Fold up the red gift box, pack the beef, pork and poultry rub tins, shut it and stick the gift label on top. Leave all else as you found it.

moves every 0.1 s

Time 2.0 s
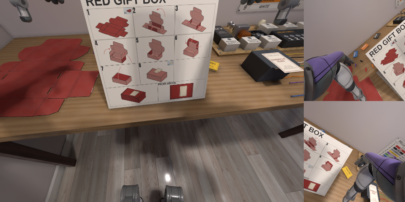C554 R557518321500600500503500600096t515488623i521606624m504606625r487607622e614504262 L443519328500600500497500400096t515512623i521394624m504394625r487393622e389509267 E501554

hold
R500498500 L500498500
R500494500e499500504 L500494500e502500504
R500489499e498497505 L500489499e503498506
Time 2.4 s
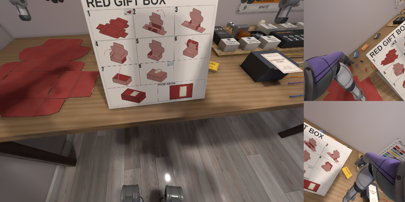C554 R557517321500600500503500600096t515488623i521606624m504606625r487607622e614505263 L443518329500600500497500400096t515512623i521394624m504394625r487393622e389511268 E501554

R500484499e498492505 L500484500e503493505
R500479499e497487504 L500479499e504488504
R500476500e496485504 L500475500501500500500e505486505
R500475500501500500500e495485505 L500475500e506486506
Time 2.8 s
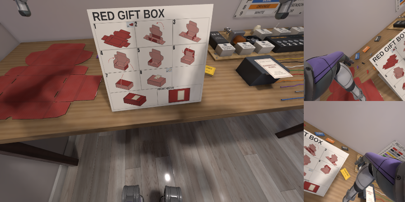C554 R557515323500600500503500600096t515488623i521606624m504606625r487607622e612508266 L443516330500600501497501400096t515512623i521394624m504394625r487393622e391514272 E501554

R500477500e497484503 L500477500e505485504
R500477500e497481501 L500478500e504483503
R500479500e497482501 L500480500e503483502
R500480500e497483501 L500479500e503483502
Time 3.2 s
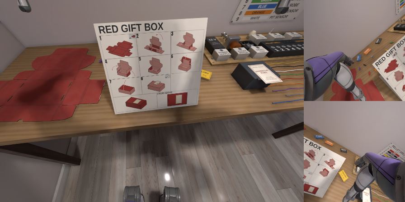C554 R557514324500600501503499600096t515488623i521606624m504606625r487607622e611510269 L443516332500600501497501400096t515512623i521394624m504394625r487393622e393516276 E501554

R500480500e498483501 L500480500e503484502
R500479500e498481500 L500479500e503482501
R500477500e498479499 L500477500e503480500
R500480500e498482499 L500480499e502483500
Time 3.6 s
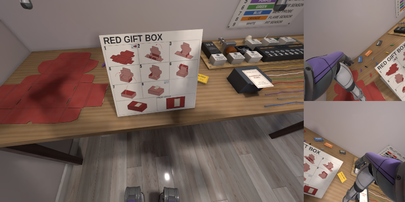C554 R557514326500600501503499600096t515488623i521606624m504606625r487607622e610510271 L443515334500600501497501400096t515512623i521394624m504394625r487393622e394516278 E501554

R500483500e498485500 L500484499e502486500
R500483500e499485500 L500483500e502486500
R500480499e499481498 L500479500e503482500
R500479499e499479497 L500478500e503481499
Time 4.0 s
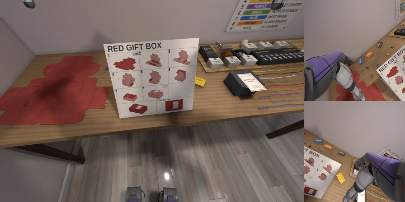C554 R557514328500600501503499600096t515488623i521606624m504606625r487607622e610511273 L443515336500600501497501400096t515512623i521394624m504394625r487393622e396518280 E501554

R500477499e498478497 L500477499e503480498
R500477500e498478497 L500477500e503479498
R500478500501500500500e498478496 L500478500501500500500e503479497
R500480500e498479495 L500481500e503481497
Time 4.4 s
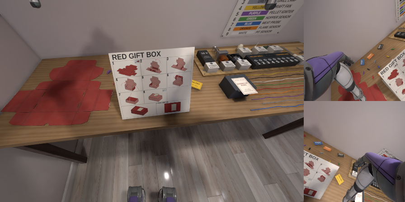C554 R557515332500600502503498600096t515488623i521606624m504606625r487607622e609513275 L444516340500600502497502400096t515512623i521394624m504394625r487393622e397520283 E501554

R500479500e498478495 L500480500e504481497
R500482501e497479495 L500482500e505481497
R500487501499500500500e498481494 L501487501499500500500e504483495
R500493502e498486495 L500493502e504489496
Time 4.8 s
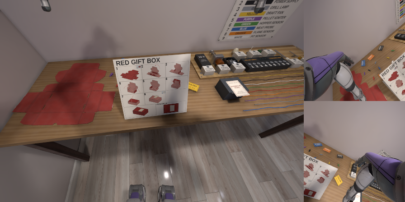C554 R557519338500600501503499600096t515488623i521606624m504606625r487607622e608514279 L444520345500600501497501400096t515512623i521394624m504394625r487393622e399523287 E501554

R500498502499500500500 L500498502499500500500e503497499
R500502502 L500502502e503503502
hold
R500497499 L500497499
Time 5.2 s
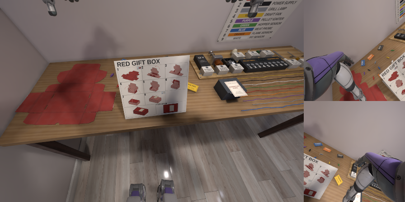C554 R557521340500600500503500600096t515488623i521606624m504606625r487607622e608514279 L444522347500600500497500400096t515512623i521394624m504394625r487393622e400524288 E501554

hold
hold
B500502500
B501507500
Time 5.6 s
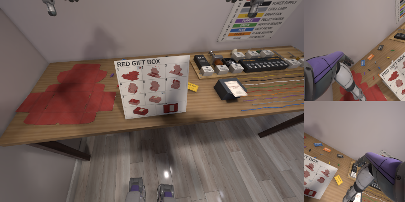C554 R557521339500600500503500600096t515488623i521606624m504606625r487607622e608514279 L444522347500600500497500400096t515512623i521394624m504394625r487393622e400524288 E501554

B503514500
B504521500
L497500501 B504526501
B505531501
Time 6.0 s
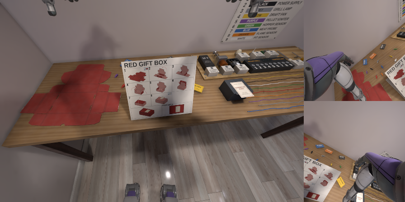C554 R557521339500600500503500600096t515488623i521606624m504606625r487607622e610514278 L444522347500600500497500400096t515512623i521394624m504394625r487393622e401524288 E501554

B506533501
B506535500
B506534500
B506532500
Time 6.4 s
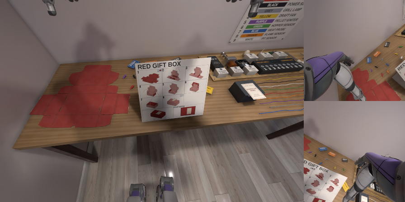C554 R557521339500600500503500600096t515488623i521606624m504606625r487607622e610514278 L444522347500600500497500400096t515512623i521394624m504394625r487393622e402524288 E501554

B505528501
B504524501
B503519500
B502512500
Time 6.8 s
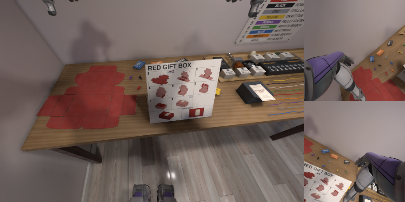C554 R557521339500600500503500600096t515488623i521606624m504606625r487607622e609514279 L444522347500600500497500400096t515512623i521394624m504394625r487393622e401524288 E501554

hold
hold
hold
L486514500499499500500e486502486 B500501500
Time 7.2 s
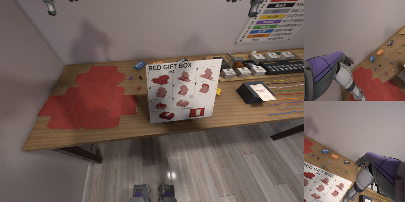C554 R557521339500600500503500600096t515488623i521606624m504606625r487607622e607514279 L443522347500600500497500400096t515512623i521394624m504394625r487393622e399524288 E501554

L468530501498497500500e475508474
L459537501498496499500
L462536501498496499500
L465534501498496500500
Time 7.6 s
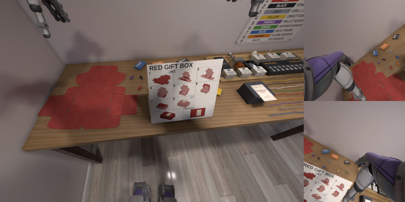C554 R557520339500600500503500600096t515488623i521606624m504606625r487607622e608514279 L428537347501600497503497400096t515512623i521394624m504394625r487393622e390529277 E501554

L464535501498496500500
L463535501499497500500
L462536501498497500500
L463534501498496500500
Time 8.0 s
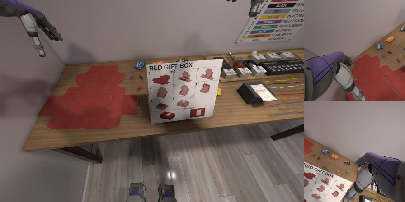C554 R557520339500600500503500600096t515488623i521606624m504606625r487607622e608514279 L412552348501600494508494400096t515512623i521394624m504394625r487393622e384533266 E501554

L464534501498496500500
L464535501499496500500
L463536501499496500500
L463535501498496500500
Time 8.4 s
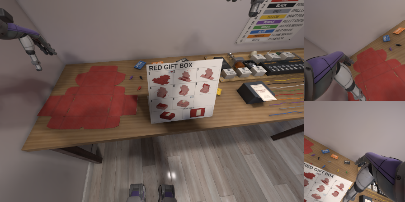C554 R557520339500600500503500600096t515488623i521606624m504606625r487607622e608514279 L397567348502600492513491401096t515512623i521394624m504394625r487393622e380535259 E501554

L463535501498496500500
L464534501498496500500
L464534501499497501500
L464535502499497501500
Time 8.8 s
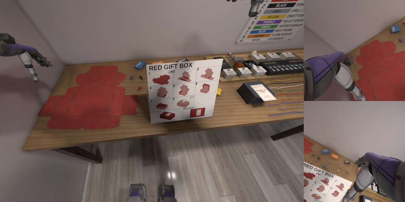C554 R557520339500600500503500600096t515488623i521606624m504606625r487607622e608514279 L381582349502599489518489402096t515512623i521394624m504394625r487393622e380538256 E501554

L463537502498496500500
L467539503498497500500
L471541503499498501500
L477544504500498501500
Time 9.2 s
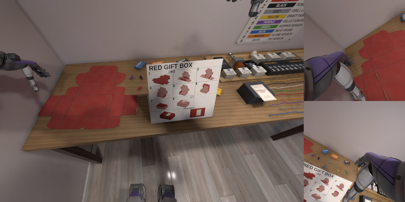C554 R557520339500600500503500600096t515488623i521606624m504606625r487607622e608514279 L367599350503599486522486404096t515512623i521394624m504394625r487393622e382543259 E501554

L481546505
L485547506
L487546506
L493528504
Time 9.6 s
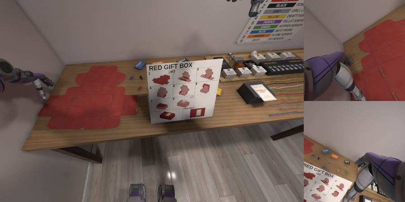C554 R557520339500600500503500600096t515488623i521606624m504606625r487607622e608514279 L361618352503599486523486404096t515512623i521394624m504394625r487393622e387551266 E501554

L498511502
hold
L501500500500500500500
hold
